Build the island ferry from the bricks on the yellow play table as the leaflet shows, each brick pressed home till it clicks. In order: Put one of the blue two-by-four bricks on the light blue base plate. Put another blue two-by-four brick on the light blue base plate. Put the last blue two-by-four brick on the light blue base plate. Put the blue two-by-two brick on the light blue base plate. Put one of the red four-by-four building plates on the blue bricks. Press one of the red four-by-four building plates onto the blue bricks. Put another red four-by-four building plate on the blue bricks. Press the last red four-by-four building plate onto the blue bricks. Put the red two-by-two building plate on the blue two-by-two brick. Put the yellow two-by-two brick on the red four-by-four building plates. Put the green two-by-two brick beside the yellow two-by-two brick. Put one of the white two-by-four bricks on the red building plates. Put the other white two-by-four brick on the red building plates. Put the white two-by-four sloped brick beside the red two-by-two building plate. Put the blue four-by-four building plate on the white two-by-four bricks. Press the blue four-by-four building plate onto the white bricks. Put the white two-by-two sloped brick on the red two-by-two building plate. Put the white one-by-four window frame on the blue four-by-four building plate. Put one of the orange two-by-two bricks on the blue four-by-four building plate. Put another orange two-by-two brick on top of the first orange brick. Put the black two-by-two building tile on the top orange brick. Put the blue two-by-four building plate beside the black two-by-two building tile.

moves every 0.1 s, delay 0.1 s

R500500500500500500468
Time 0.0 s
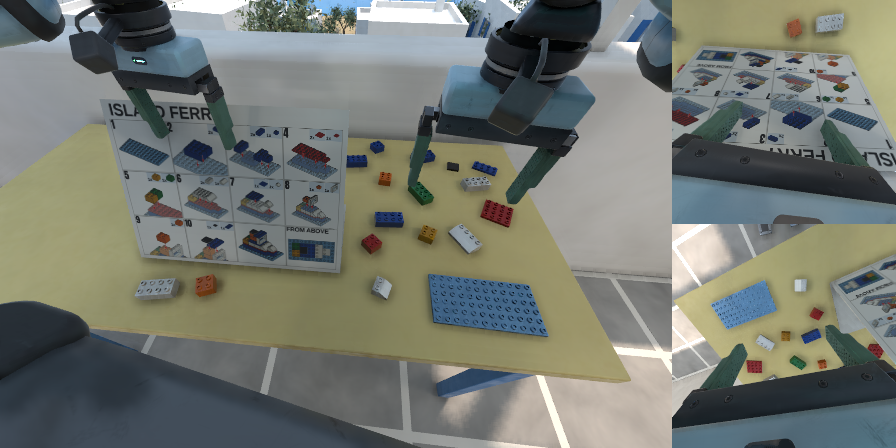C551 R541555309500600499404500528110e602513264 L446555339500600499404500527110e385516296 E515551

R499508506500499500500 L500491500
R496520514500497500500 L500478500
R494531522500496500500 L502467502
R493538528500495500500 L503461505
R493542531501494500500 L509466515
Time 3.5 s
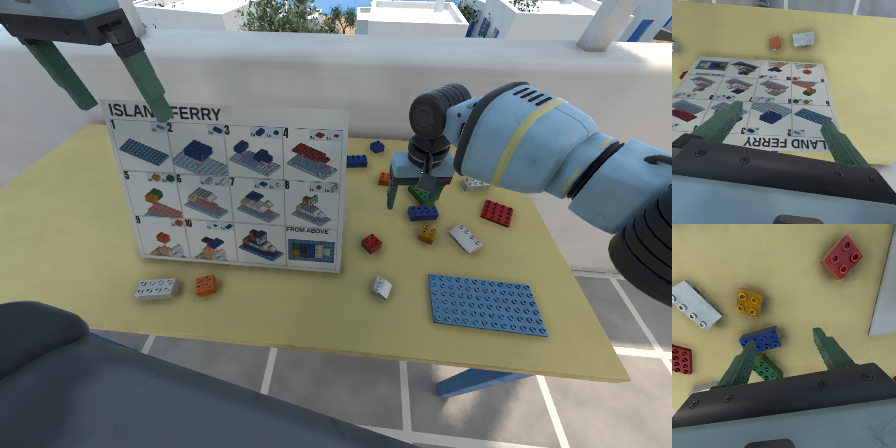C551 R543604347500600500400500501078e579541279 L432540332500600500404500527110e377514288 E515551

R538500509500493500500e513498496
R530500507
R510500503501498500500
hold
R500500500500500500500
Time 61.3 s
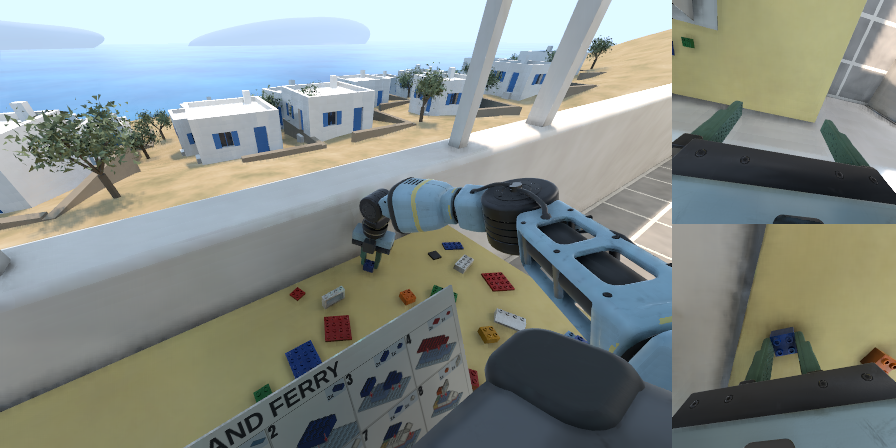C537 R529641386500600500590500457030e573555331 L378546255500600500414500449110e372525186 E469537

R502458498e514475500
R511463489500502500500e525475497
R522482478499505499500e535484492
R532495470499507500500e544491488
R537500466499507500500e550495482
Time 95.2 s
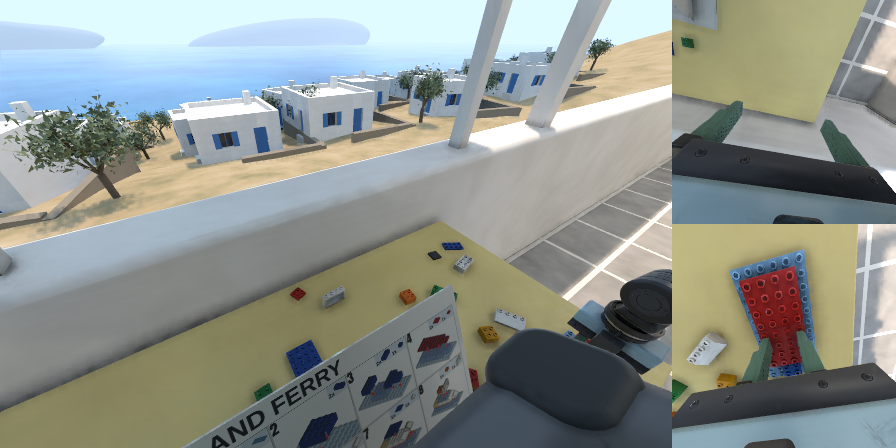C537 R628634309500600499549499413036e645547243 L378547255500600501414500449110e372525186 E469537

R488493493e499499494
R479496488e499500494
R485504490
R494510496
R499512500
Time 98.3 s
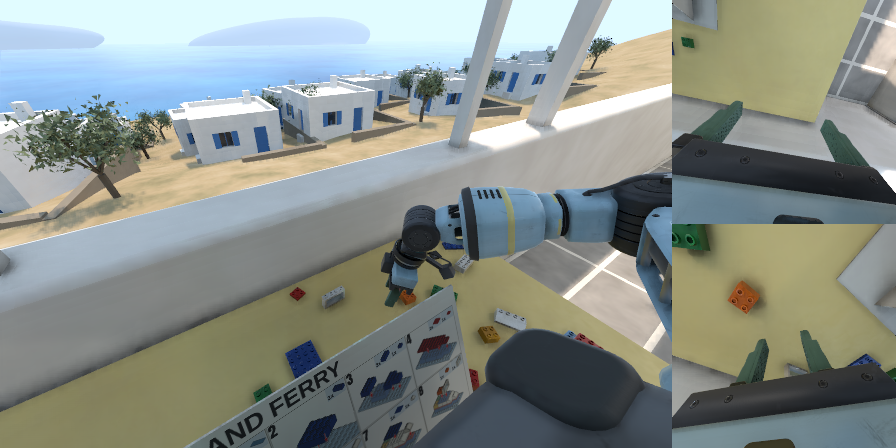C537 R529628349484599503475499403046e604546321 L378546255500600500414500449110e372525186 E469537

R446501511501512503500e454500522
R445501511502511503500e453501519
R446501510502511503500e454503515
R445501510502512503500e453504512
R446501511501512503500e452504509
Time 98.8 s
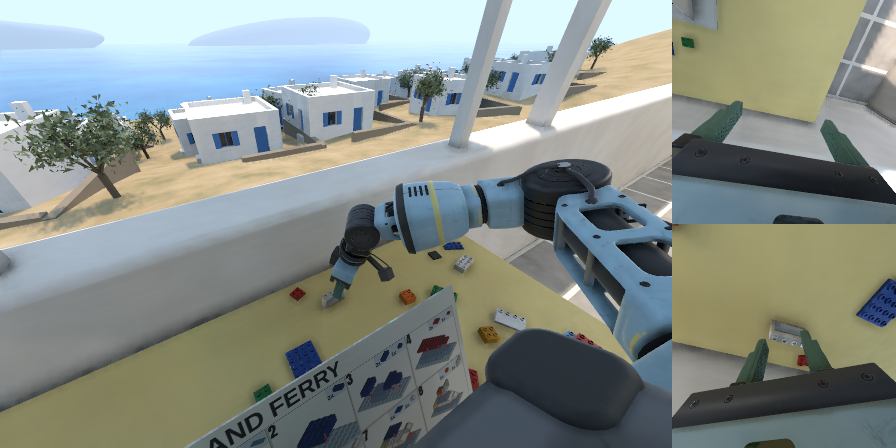C537 R499630355481598510454500411046e578547331 L378546255500600501414500449110e372525186 E469537

R446502511501512503500e450505506
R447501511502511502500
R457502508502509502500
R469504506502507502500
R485503504501504501500
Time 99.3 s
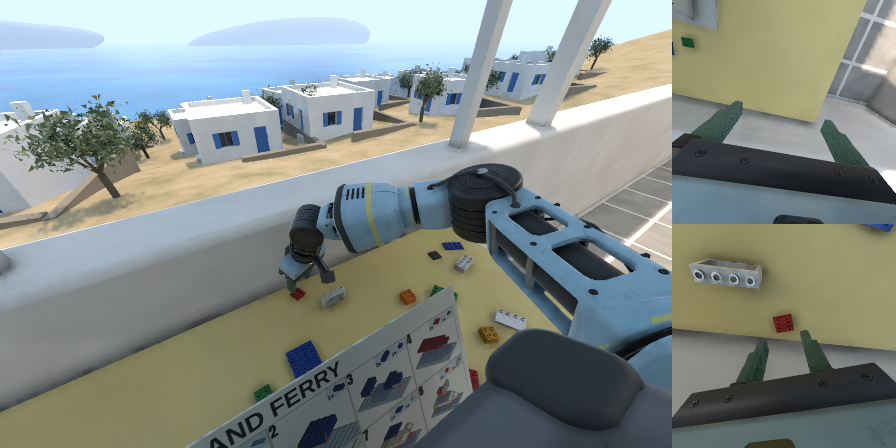C537 R475631360480597515438500421046e555551332 L378546255500600500414500449110e372525186 E469537

hold
R500500500
hold
R501501500
R505506501500501500500
R509512501
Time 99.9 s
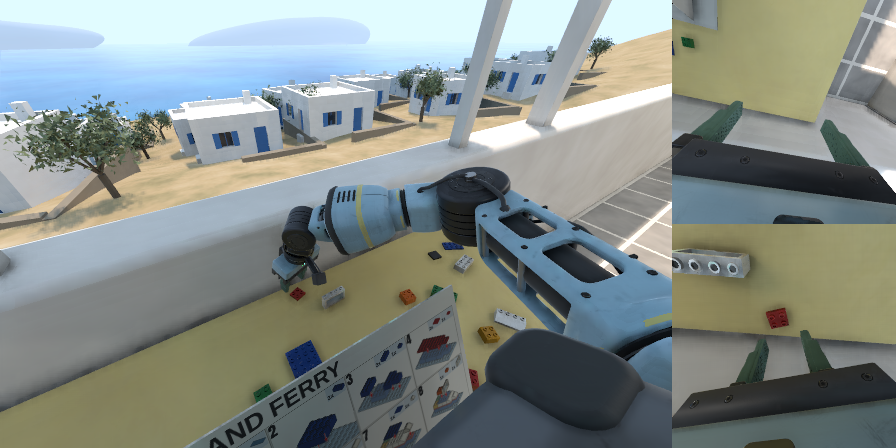C537 R474632361480597516437500423046e554552332 L378546255500600501414500449110e372525186 E469537

R507517500
R502520500
R499519500
R499516500e495506499
R500510500
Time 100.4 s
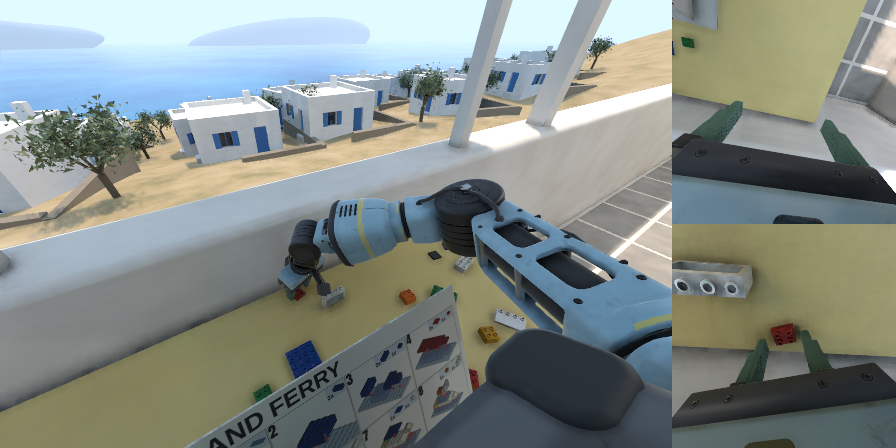C537 R476642361480597516437500423046e554556331 L378546255500600500414500449110e372525186 E469537

hold
R500501501
R500500501500500500460
R500500500500500500460
R500500500500500500461
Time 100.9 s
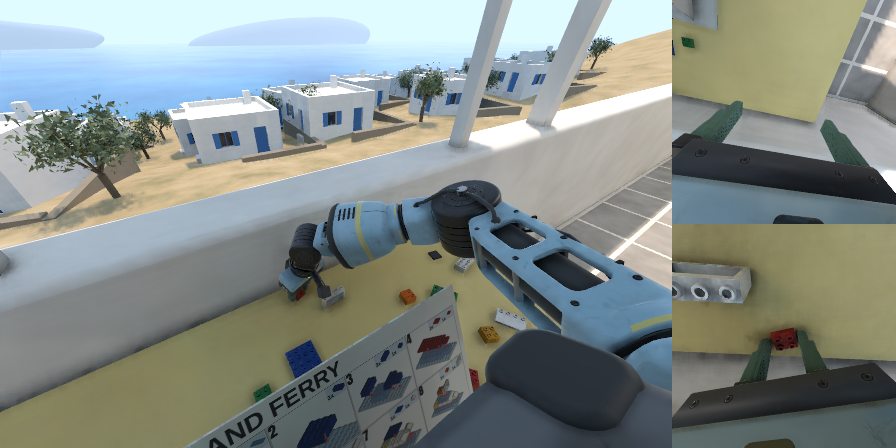C537 R476642361480597516436500423031e553557331 L378546255500600501414500449110e372525186 E469537

hold
hold
R500500499
R500496499
R500481500
R500464501
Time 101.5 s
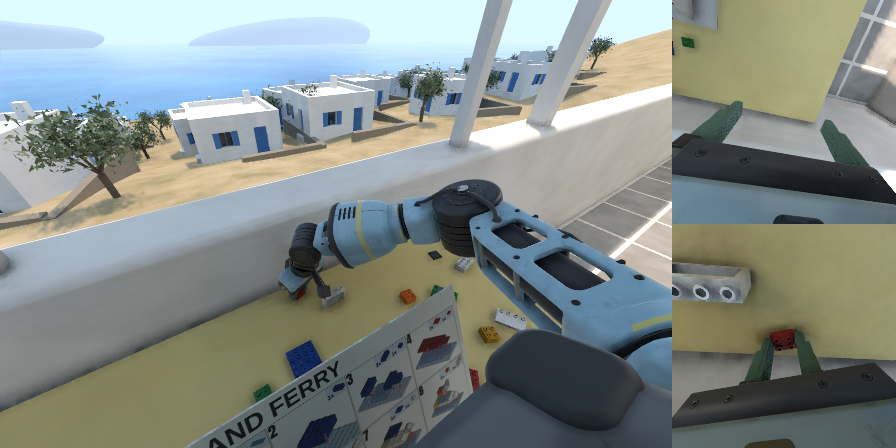C537 R476639361480597516437500423031e554555331 L378546255500600500414500449110e372525186 E469537

R501456500e510475502
R503458498e509476502
R514470495500497500500e521481501
R527485489500493500500
R539495486500490500500
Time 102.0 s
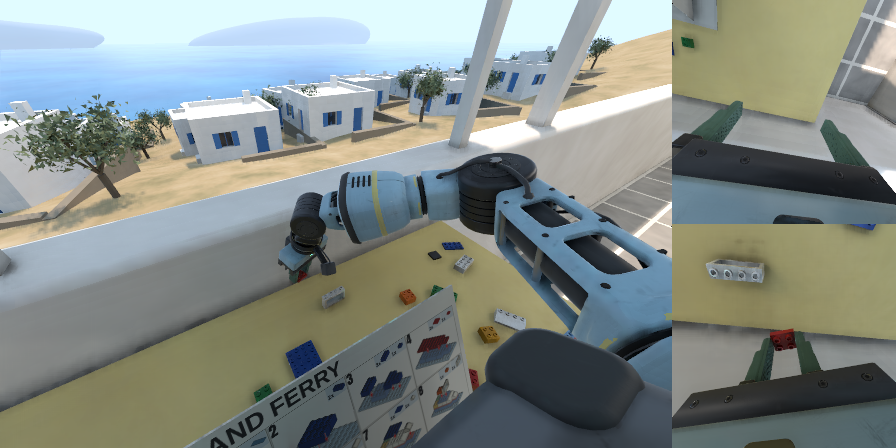C537 R482622359479596516440500420031e565545332 L378547255500600501414500449110e372525186 E469537

R546502482499489499500
R548504481499488499500
R549504481500488500500
R549504482500488500500e549499485
R549504481500488499500e548498482
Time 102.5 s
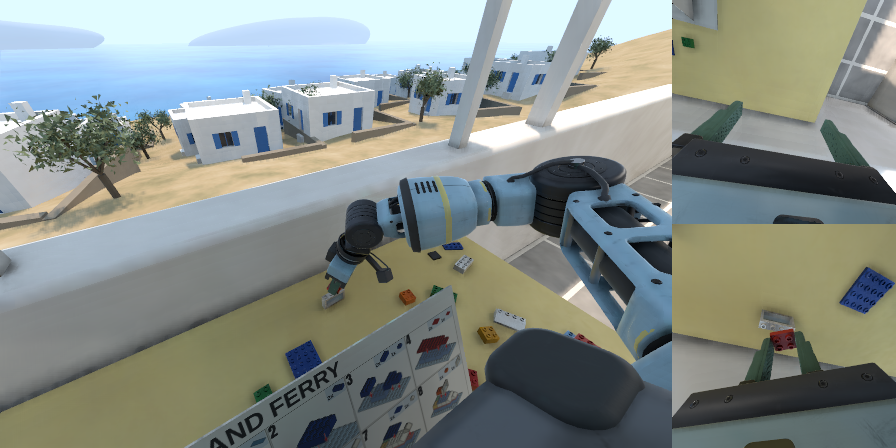C537 R508623349476596511459500409031e592545327 L378547255500600501414500449110e372526186 E469537

R548504481499488499500e546500479
R549504481499488500500
R549503482500488500500
R549505482500488499500
R549505481499488499500
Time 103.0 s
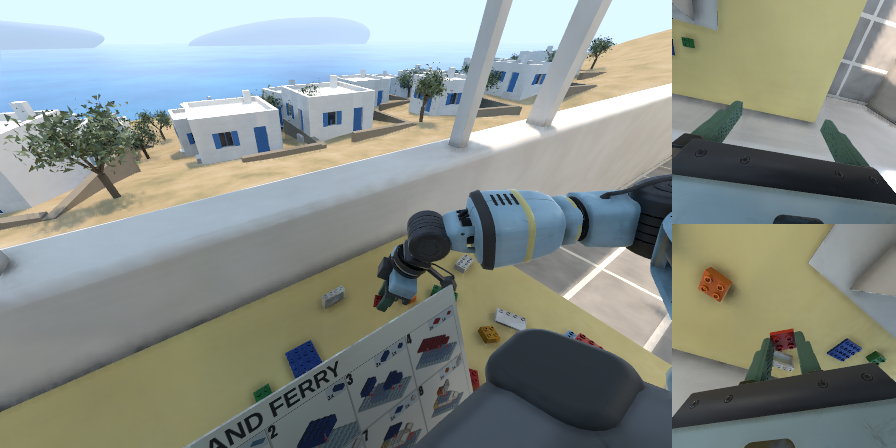C537 R534624338474597505481500402031e616546312 L378546255500600501414500449110e372525186 E469537

R549504481499488500500
R549504481500488500500
R549504481500488500500
R549504480500488499500
R548504480500488499500e524503453
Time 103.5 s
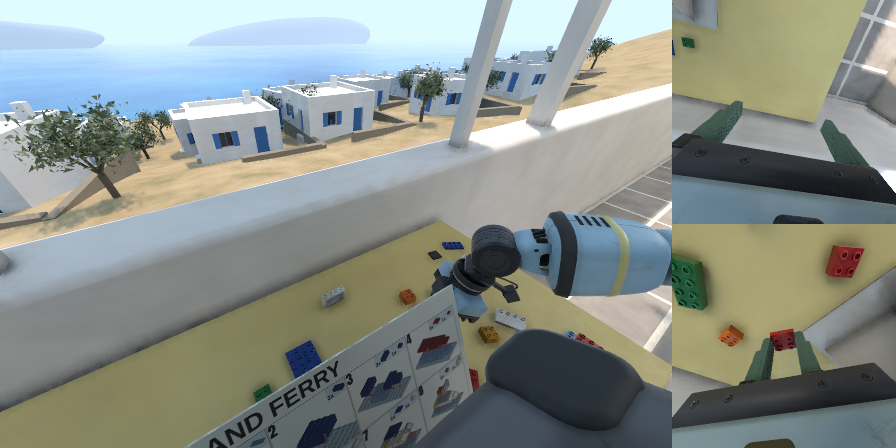C537 R560626327474597499503500400031e635548288 L378546255500600501414500449110e372525186 E469537

R548504479500488500500e521503452
R548504479500487500500e518503451
R548504478500487499500e514501452
R548504478500488499500e510499455
R548504478499488500500e507497458
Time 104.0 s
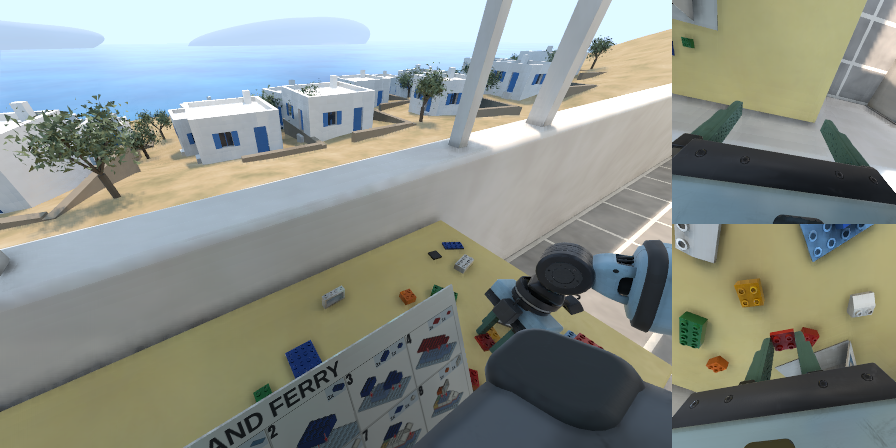C537 R586628315475597494526501403031e644549262 L378546255500600501414500449110e372525186 E469537

R549504477499488500500e504497460
R548504478500488500500e502496463
R546503479501488499500e500495468
R539503482500490499500
R529503486500492500500
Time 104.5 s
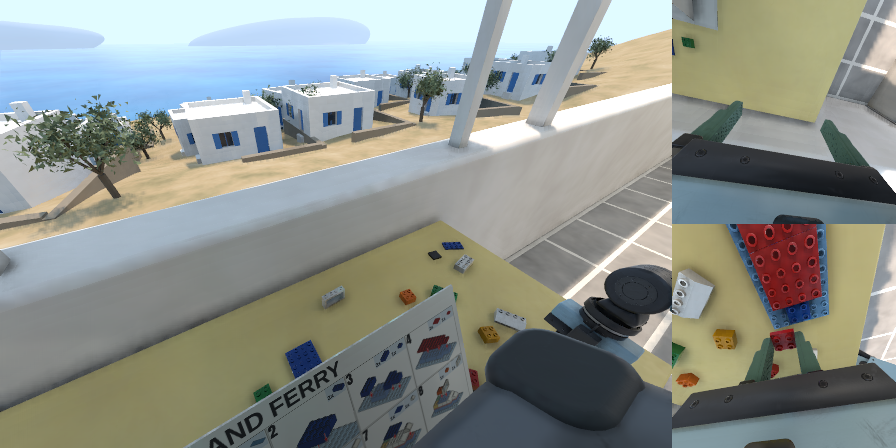C537 R610629304477597488546500411031e645547243 L378546255500600501414500449110e372525186 E469537

R515502493
R505501498
hold
hold
R499506500500499500500
R499511499500498500500
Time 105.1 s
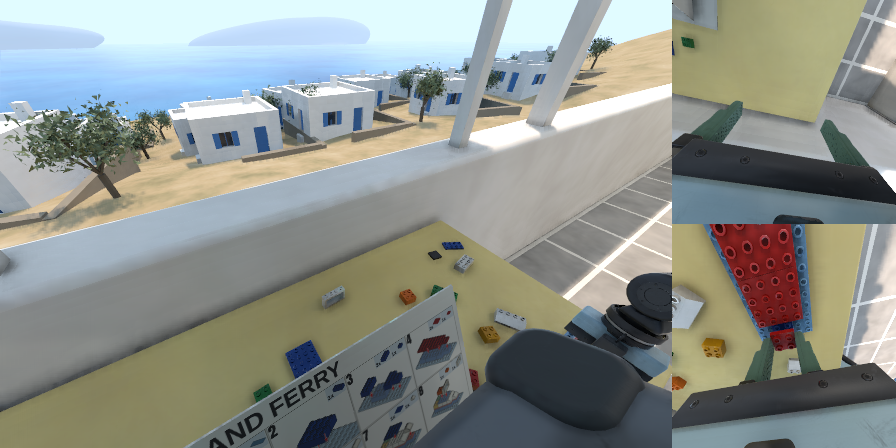C537 R614630302477597487549500413031e645546241 L378546255500600501414500449110e372525186 E469537

R500510499
R501505500
R502504501
R502504502
R501503502
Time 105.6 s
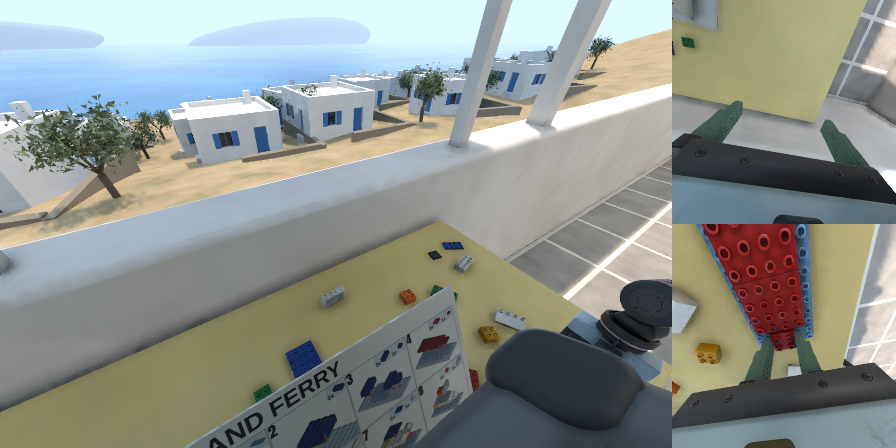C537 R615634302477596487551500414031e645547243 L378546255500600501414500449110e372525186 E469537

R500503502e500504500
R499503502
R498502501
R497501501
R498501500
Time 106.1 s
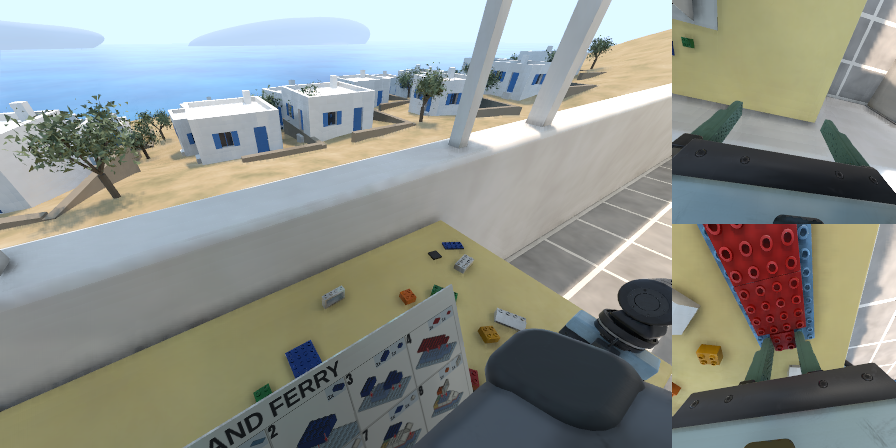C537 R614634302477597487551500414031e645548243 L378546255500600501414500449110e372525186 E469537

R499506499
R500510498
R501509498
R501508498
hold
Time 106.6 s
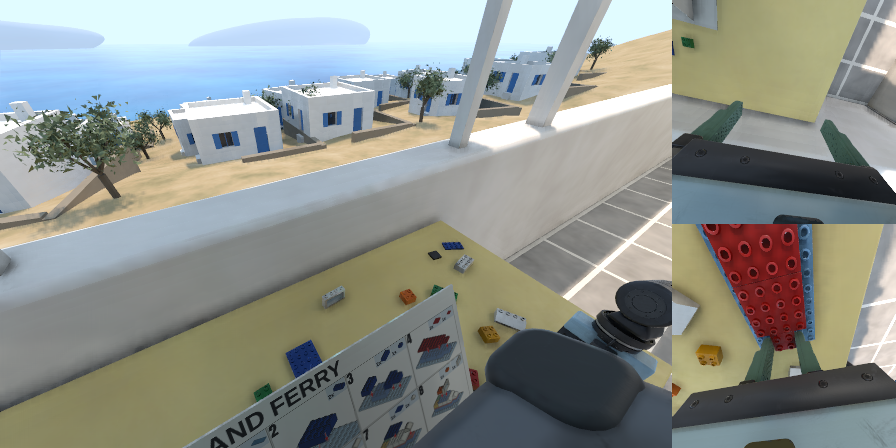C537 R614635302477597487551501414031e645548244 L378546255500600501414501449110e372525186 E469537

hold
R500505498
R500502498500500500510
R500501498500500500509
hold
hold
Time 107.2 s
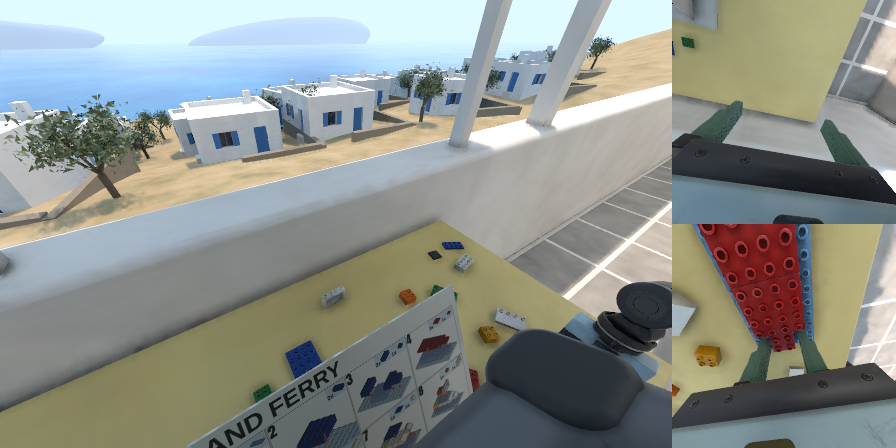C537 R614635302477597488551501414040e645547243 L378546255500600500414500449110e372525186 E469537

R500497500
R500484500
R499473502500501499500e500494490
R491475511501506497500e500497501
R481486523503511494506e501500516
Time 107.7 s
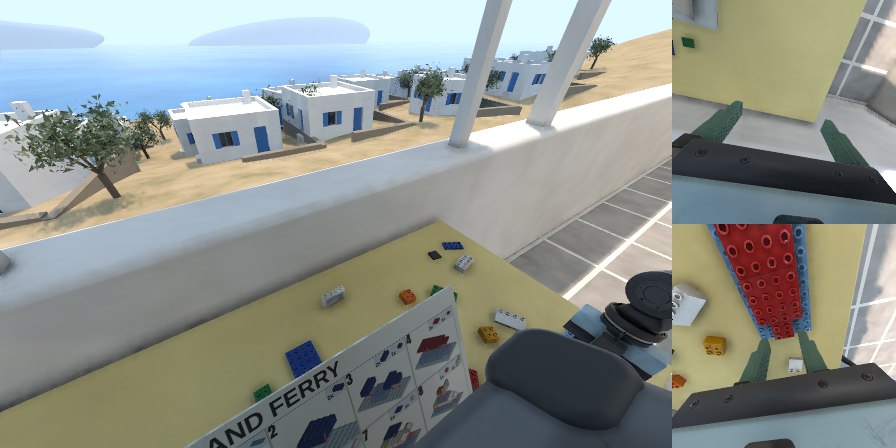C537 R613627304479597489547500412040e645546242 L378546255500600501414500449110e372525186 E469537

R474498532503514493500e501501533
R470506538503515492500e499504547
R468511539502514492500e496506554
R469512537502514492500e491505557
R474509531502515492500e490502548
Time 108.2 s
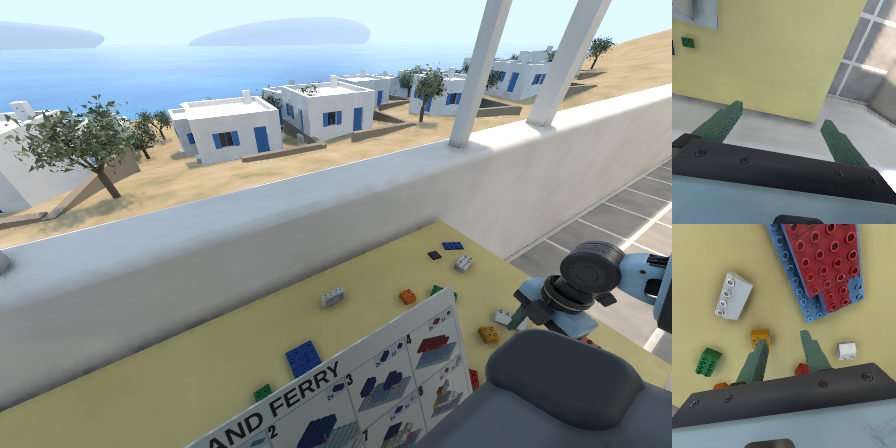C537 R597630323492600497523499403046e643548266 L378546255500600500414500449110e372525186 E469537

R481506523502514492500
R490504512502508495500
R497501504501503498500
hold
hold
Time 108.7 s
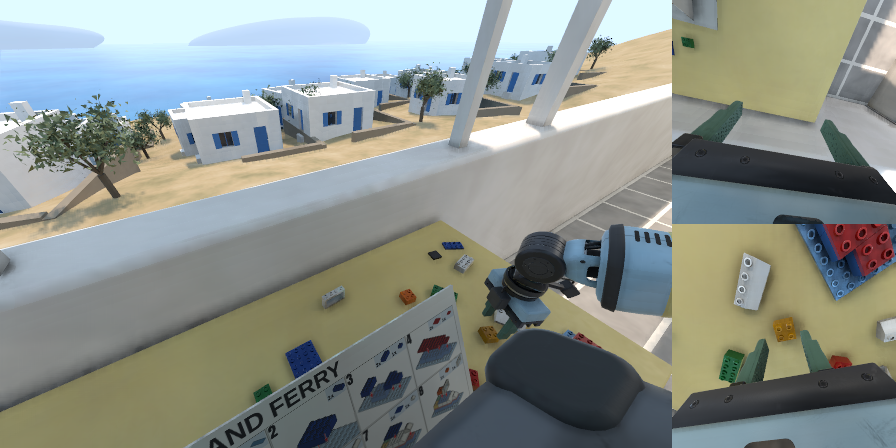C537 R592631329500600500510500400046e640548277 L378546255500600501414500449110e372525186 E469537

R501511499
R501520499
R501521499
R500517500
R500511499
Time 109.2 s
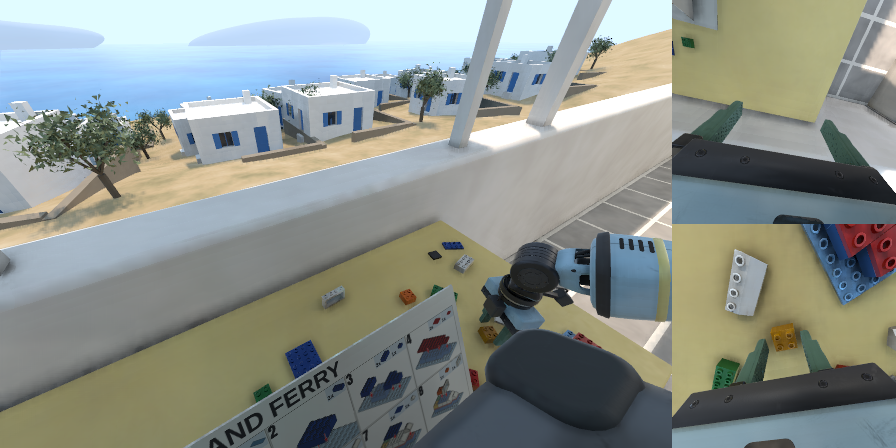C537 R592640329500600500510500400046e639548280 L378546255500600500414500449110e372525186 E469537

R500505500500500500460
R500501500500501500460
R500500500500500500460
R500500500500500500469
R500498500
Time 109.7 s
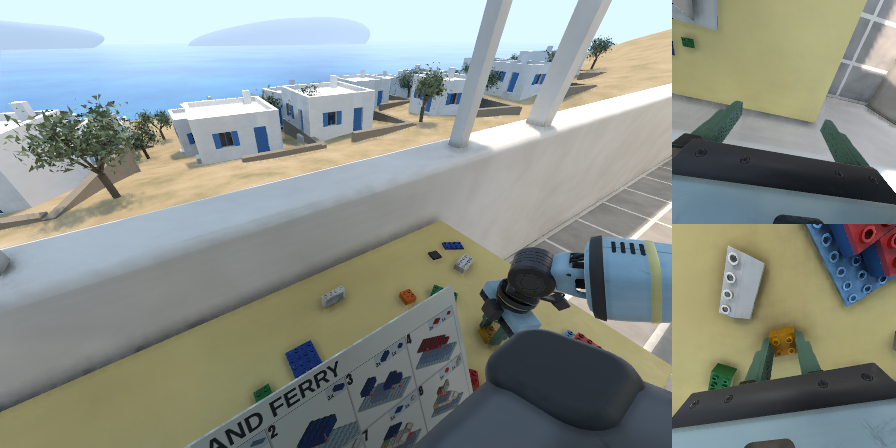C537 R593641329500600500509500400030e639548281 L378546255500600501414500449110e372525186 E469537

R500486500
R500473500e506500486
R500466500e506502484
R502468499500502500500
R515476497499510500500
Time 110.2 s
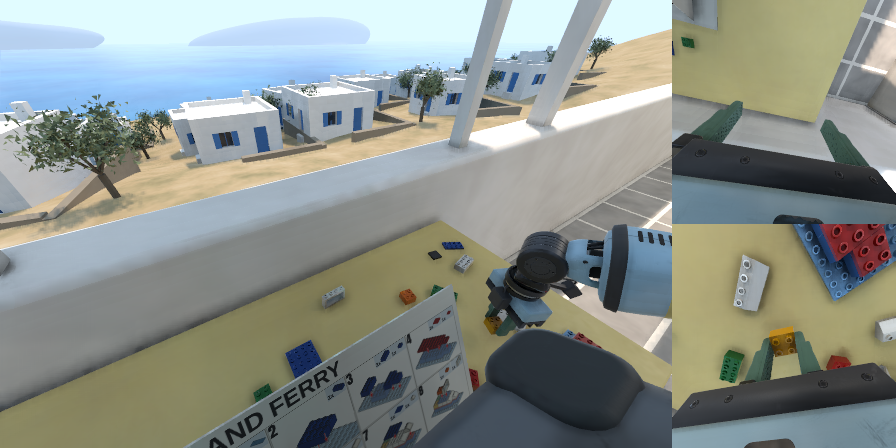C537 R593628329500600500508500400030e641548275 L378546255500600501414500449110e372525186 E469537

R529486495499520500500
R541496494500529500500e508502468
R549502493500534500500e507503466
R552505492500536500500e505503468
R552506492500536500500e503501473
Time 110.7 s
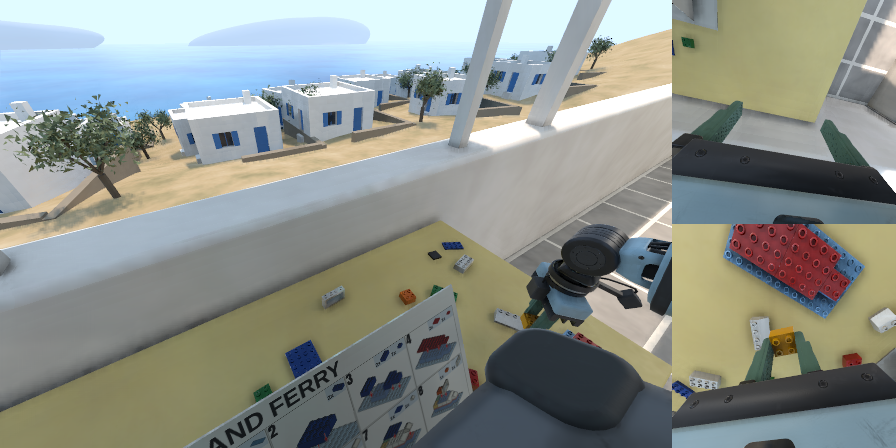C537 R614625325500600500457500410030e644549258 L378546255500600501414500449110e372525186 E469537

R552506492500536500500e502501476
R551505493500535500500e501503480
R541505494500529500500e500504487
R531504495500521500500
R517501497500511499500
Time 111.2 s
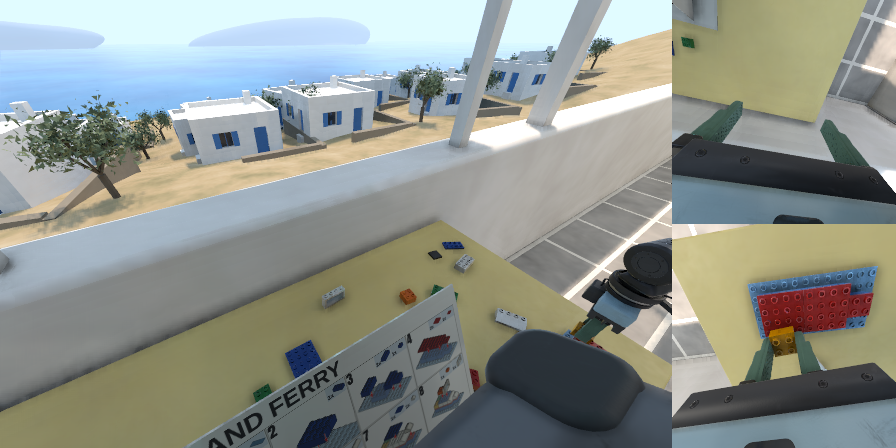C537 R638627321500600500415500448030e645549248 L378545254500600500414500449110e372525186 E469537

hold
hold
R499500501500500500500
hold
R500501500
R501507499
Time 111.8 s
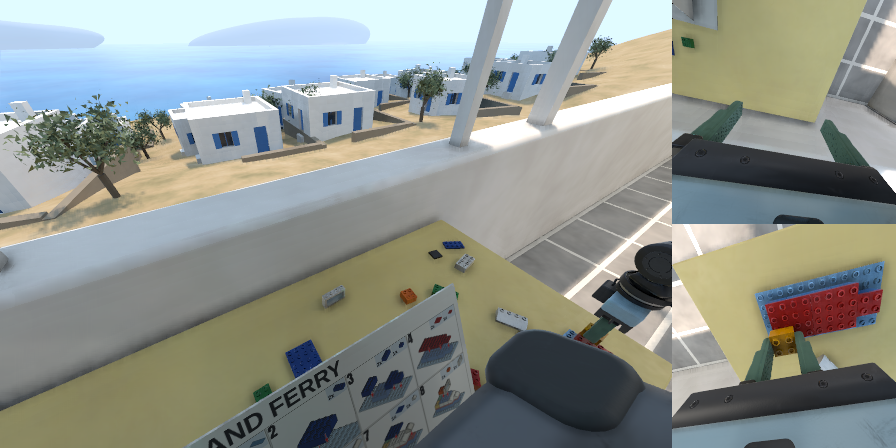C537 R640627321500600500413500451030e645548248 L378545254500600500414500449110e372525186 E469537

R501512499
R501511500
R500506500
R500503501
R501502503
